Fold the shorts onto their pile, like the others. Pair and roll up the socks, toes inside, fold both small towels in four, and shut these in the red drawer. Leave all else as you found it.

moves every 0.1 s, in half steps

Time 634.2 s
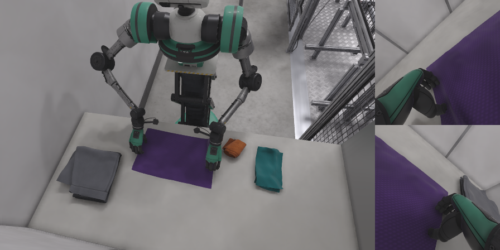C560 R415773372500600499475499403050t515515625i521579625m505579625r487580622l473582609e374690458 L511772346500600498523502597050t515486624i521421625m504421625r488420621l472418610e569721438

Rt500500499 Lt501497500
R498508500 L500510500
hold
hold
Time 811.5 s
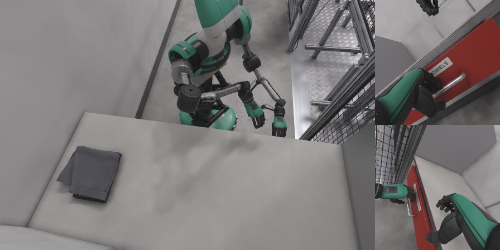C560 R576757400507599492559490420070t515504625i521589625m504589626r487589621l472592608e489681385 L614805393487577437515564575034t515479624i520430625m504430625r488430621l472428610e589762512

L500496503t500498501
L500496503
hold
hold
hold
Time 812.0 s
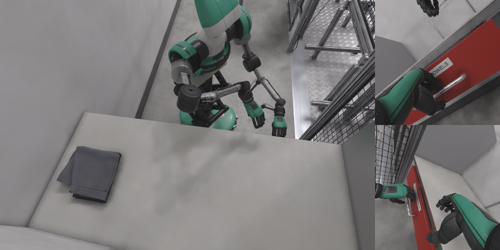C560 R576757400507599492559490420070t515504625i521589625m504589626r487589621l472592608e489681385 L614804394487577437515564575033t515477624i520430625m504429626r487429622l472426609e589762513

R500496500 L501490507t500505500i501494501m500495500r500495500l500495500
R500492500499498498500 L503478516t500510500i501489501m500490500r500490500l501492500
R500488500 L507466526t500513500i500487500m500488500r500488500l501491500
R500484500497498500500 L507460533t500509500l501494500
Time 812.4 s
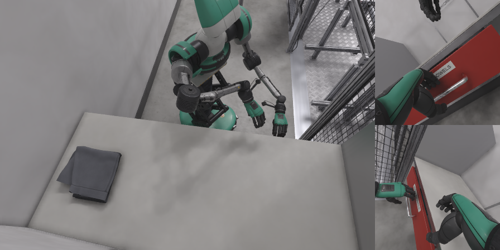C560 R576756400507599491560489421070t515504625i521589625m504589626r487589621l472592608e488680385 L615799397488577437515564575055t515488625i521418626m504418626r487418622l473417609e590763517

R500482500496498498500 L506456537l500495500
R502482499497496497500 L504456539
R500484497497496497500 L506456537501498502500r500499500
R499484498 L507458539503496500500
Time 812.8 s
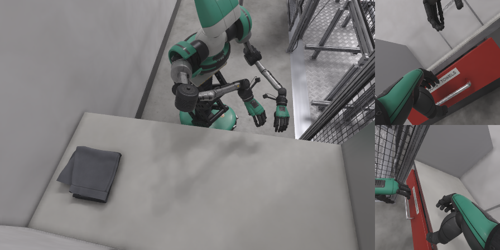C560 R576752400509599489562486423070t515504625i521589625m504589626r487589621l472592608e486679385 L616790405488577437514564576060t515491625i521416625m504416626r487416622l473413609e593763528

R500484500496496498500 L506458540504494499500
R501484502496496498500 L506456540504492499500
R500484500497496497500 L504458541504492499500e523482554
R500482500497496497500 L504458541504492499500
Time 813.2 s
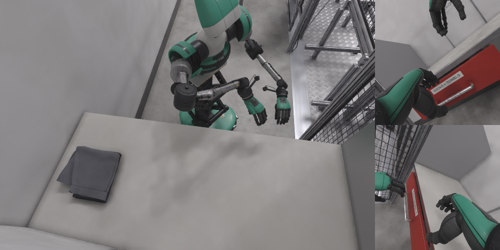C560 R577749400511599487563483425070t515504625i521589625m504589626r487589621l472592608e485678385 L617782414493579439511561578060t515491625i521416625m504416626r487415622l473413609e597760539

R500482497497496497500 L503460540506492500500
R500484500497496497500 L503458540504492502500
R500486500497496497500 L503464537503494500500
R500486500497496497500 L503470534504496499500
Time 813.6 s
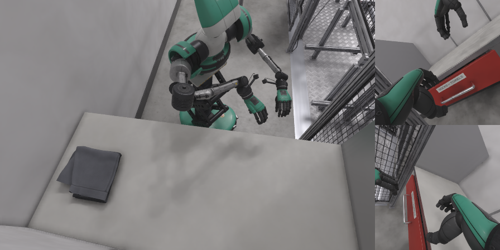C560 R577746399513598486565480427070t515504625i521589625m504589626r487589621l472592608e483678385 L618774422496581441507559581060t515491625i521416625m504416626r487415622l473413609e600756549

R500490500e494488502 L504476526504496499500
R500494500499498498500e497490503 L502484517503496500500
R500496500e498496501 L499492508
hold
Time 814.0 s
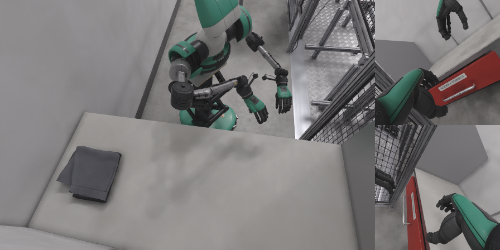C560 R577745399514598485566479428070t515504625i521589625m504589626r487589621l472592608e482676386 L618771426497582443505557582060t515491625i521416625m504416626r487415622l473413609e600755553

L500498500
hold
E499499
E486496
E462490
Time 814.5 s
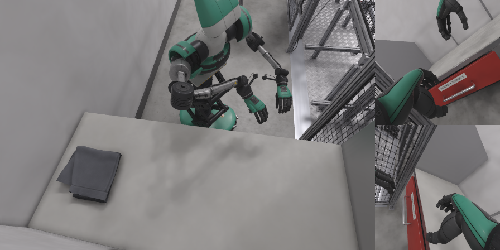C560 R577745399514598485566479428070t515504625i521589625m504589626r487589621l472592608e482676386 L618771426497582443505557582060t515491625i521416625m504416626r487415622l473413609e600755553

E430482
E398473
E370465
E350459
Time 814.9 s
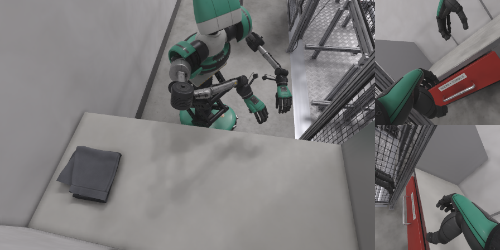C560 R577745399514598485566479428070t515504625i521589625m504589626r487589621l472592608e482676386 L618771426497582443505557582060t515491625i521416625m504416626r487415622l473413609e600755553

E338456
E336456
E343458
E360463
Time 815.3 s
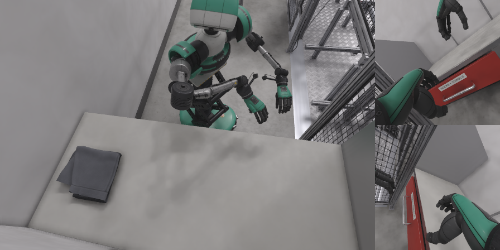C560 R577745399514598485566479428070t515504625i521589625m504589626r487589621l472592608e482676386 L618771426497582443505557582060t515491625i521416625m504416626r487415622l473413609e600755553

E385469
E417478
E451487
hold
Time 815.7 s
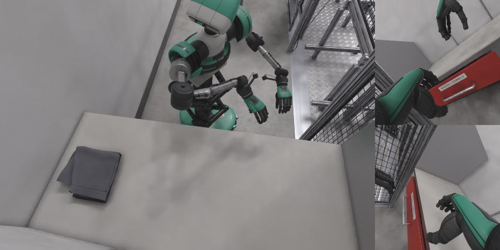C560 R577745399514598485566479428070t515504625i521589625m504589626r487589621l472592608e482676386 L618771426497582443505557582060t515491625i521416625m504416626r487415622l473413609e600755553

hold
hold
hold
hold
